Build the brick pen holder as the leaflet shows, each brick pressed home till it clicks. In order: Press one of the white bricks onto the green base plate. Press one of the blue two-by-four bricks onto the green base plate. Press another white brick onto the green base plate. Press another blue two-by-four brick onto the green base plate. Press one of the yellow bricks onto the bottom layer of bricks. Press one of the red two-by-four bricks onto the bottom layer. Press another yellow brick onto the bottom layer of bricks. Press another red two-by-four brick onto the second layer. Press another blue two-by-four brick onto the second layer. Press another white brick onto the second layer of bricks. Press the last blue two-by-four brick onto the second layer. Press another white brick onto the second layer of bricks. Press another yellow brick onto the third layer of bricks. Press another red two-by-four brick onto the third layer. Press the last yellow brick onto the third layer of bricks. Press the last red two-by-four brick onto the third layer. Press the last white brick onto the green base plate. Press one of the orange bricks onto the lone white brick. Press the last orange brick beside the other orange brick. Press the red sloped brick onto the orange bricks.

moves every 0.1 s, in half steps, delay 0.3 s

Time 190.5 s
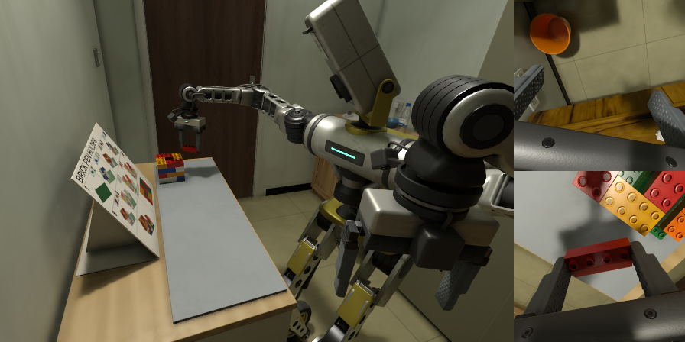C525 R436604506500600499404500529062e504554531 L541567306500600500600500490110e609535304

R450514525500462502500
R450520519502462500500
R449524511502464500500
R450526503500464502500
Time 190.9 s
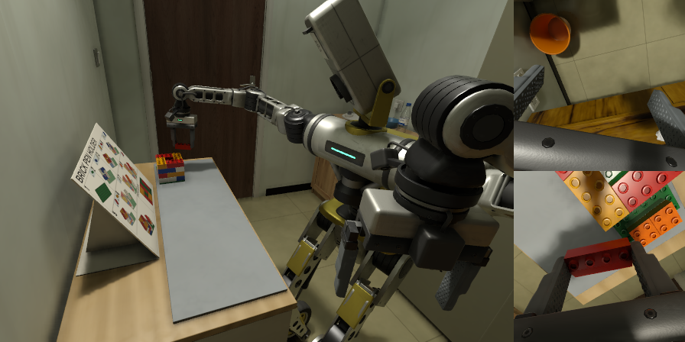C525 R426605514500600499400500502062e497557527 L541567306500600500600500490110e609535304

R455526495500466502500
R460524486500472500500
R472520485500482500500
R489516493
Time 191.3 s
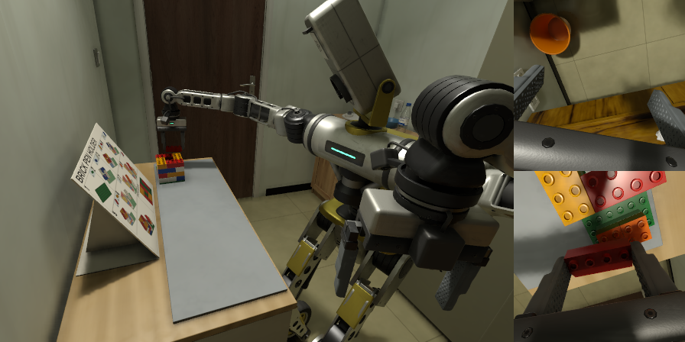C525 R415610517500600499403500474062e487561520 L541567306500600500600500490110e609535304

R498510500
hold
R500502500
hold
